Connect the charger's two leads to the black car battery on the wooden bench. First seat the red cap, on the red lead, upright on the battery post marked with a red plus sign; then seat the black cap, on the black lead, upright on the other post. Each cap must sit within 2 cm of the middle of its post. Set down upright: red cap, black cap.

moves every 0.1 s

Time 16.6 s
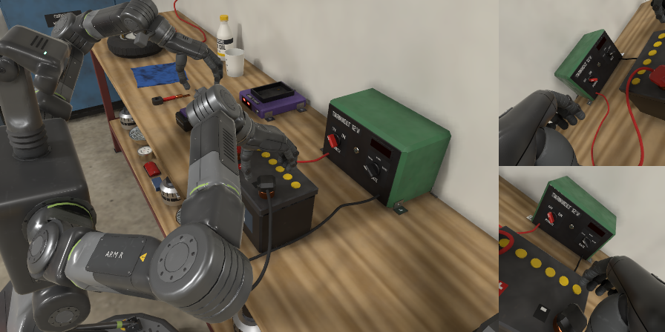C536 R507621420507599509587490548069t515503624i521588625m504588625r488588621l472589609e484591326 L464609493518598504402518501066t515494624i521413625m504413625r488412622l472410609e369590533

R511460477
R515467469
R516477468
R514485473
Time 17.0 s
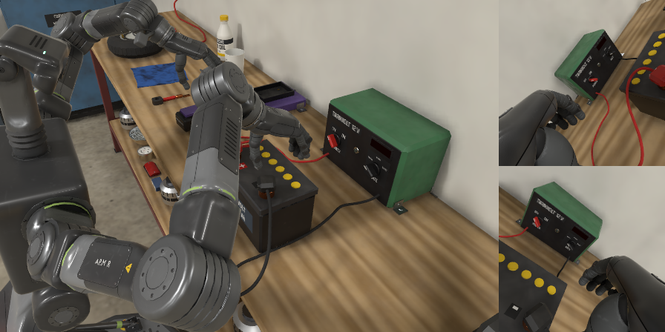C536 R512609410507599509587490548067t515506624i521588625m504588625r488588621l472590609e481591320 L464609493518598504402518501066t515494624i521413625m504413625r488412622l472410609e369590533

R509490481
R504495490
hold
hold
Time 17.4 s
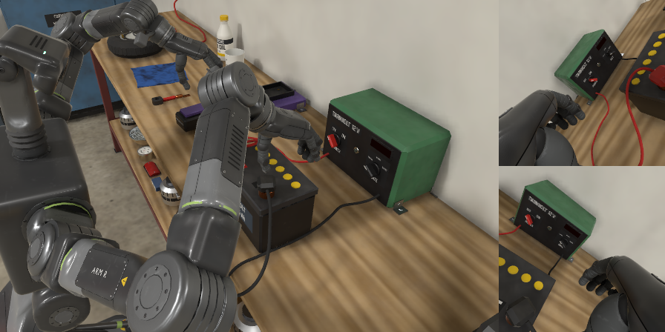C536 R515606405507599509587490548067t515506624i521588625m504588625r488588621l472590609e480593317 L464609493518598504402518501066t515494624i521413625m504413625r488412622l472410609e369590533

hold
hold
R499499500 L499499500
hold
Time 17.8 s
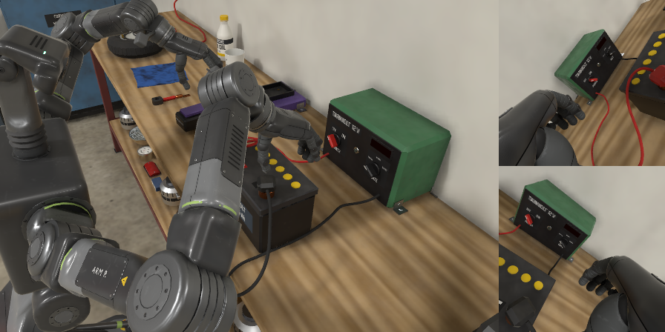C536 R515607405507599508587490548067t515506624i521588625m504588625r488588621l472590609e480593317 L464609493518598504402518501066t515494624i521413625m504413625r488412622l472410609e369590533

hold
hold
hold
hold
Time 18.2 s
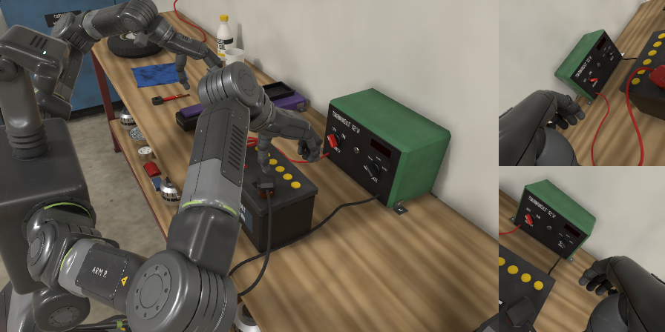C536 R515607405507599508587490548067t515506624i521588625m504588625r488588621l472590609e480593317 L464609493518598504402518501066t515494624i521413625m504413625r488412622l472410609e369590533

done
